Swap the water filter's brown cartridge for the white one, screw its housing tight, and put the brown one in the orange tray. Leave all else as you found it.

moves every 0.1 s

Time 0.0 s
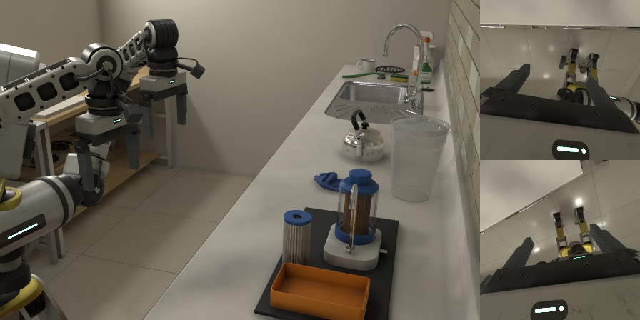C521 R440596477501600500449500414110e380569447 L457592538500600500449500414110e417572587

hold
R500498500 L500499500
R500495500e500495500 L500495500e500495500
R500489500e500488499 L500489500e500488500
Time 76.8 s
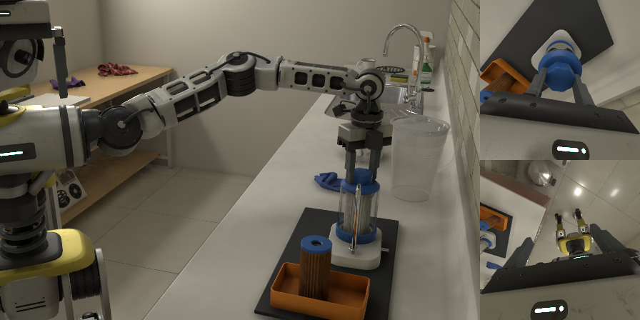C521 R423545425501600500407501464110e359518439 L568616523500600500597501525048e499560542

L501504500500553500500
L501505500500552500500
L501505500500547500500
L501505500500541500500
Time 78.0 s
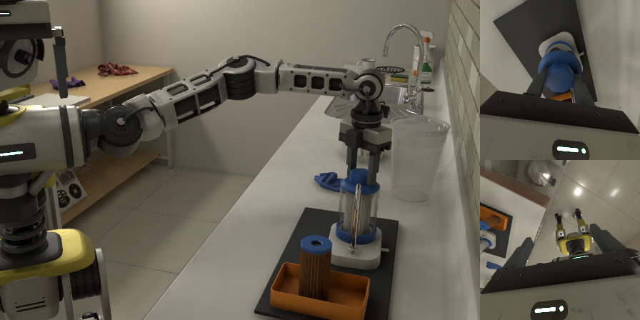C521 R423545425501600500407500464110e359518439 L569616523500600500559500419048e499562543

hold
hold
hold
L500498500
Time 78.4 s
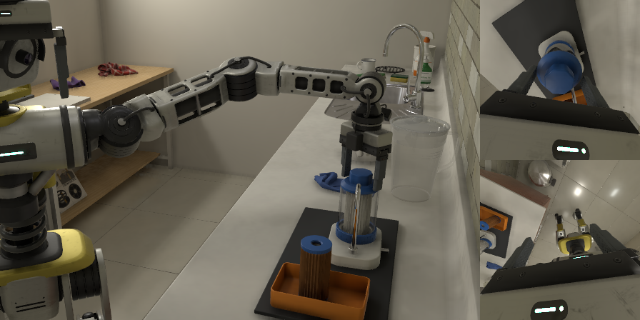C521 R424545425500600500407500464110e359518439 L569618523499600500557501418086e500563543

L499489500
L499478500e499497500
L497466500500500500503
L492460499500500500510
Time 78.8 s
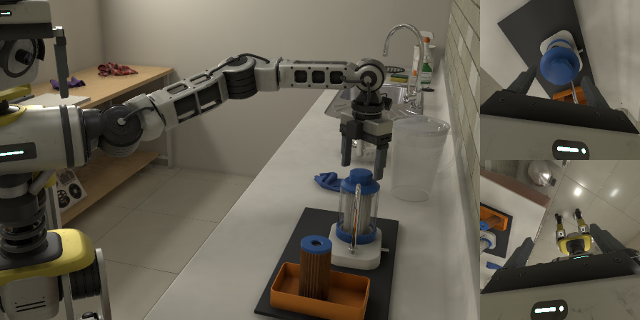C521 R424545425500600500407500464110e359518439 L568609523500600500556500417089e499561543

L483459498
L474464497500500500510
L467470496
L464477496499500500505
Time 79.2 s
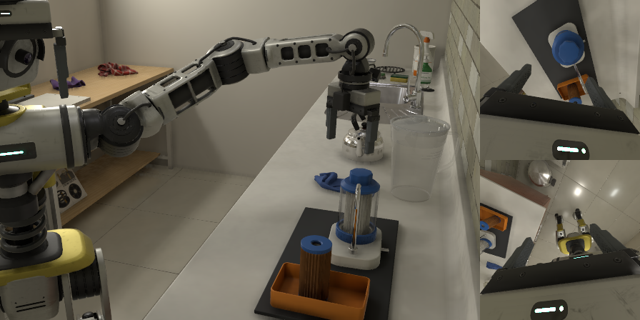C521 R424545425500600500407500464110e359518439 L558594522500600501556500417106e492553548

L470485497
L479491498
L490496498500500501500
L497499499
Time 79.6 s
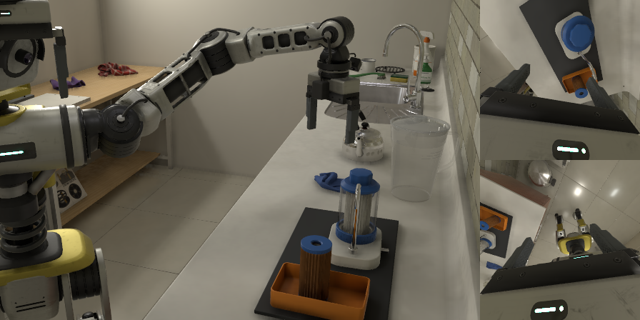C521 R424545425500600500407500464110e359518439 L549589521501600500556500417110e486549553

hold
hold
hold
hold
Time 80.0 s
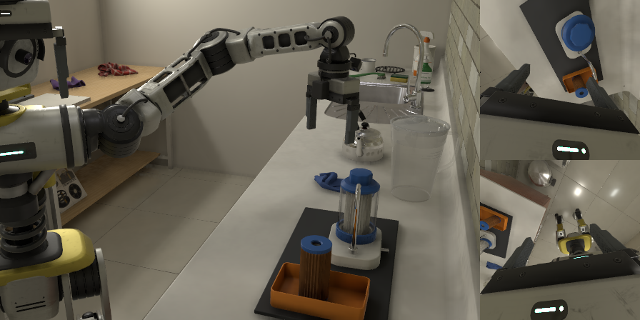C521 R424545425500600500407500464110e359518439 L549589521500600500556500417110e486549553

hold
hold
hold
hold
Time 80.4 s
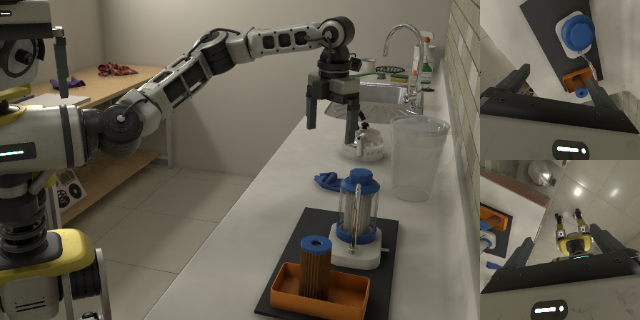C521 R424545425501600500407500464110e359518439 L549589521500600500556500417110e486549553

done
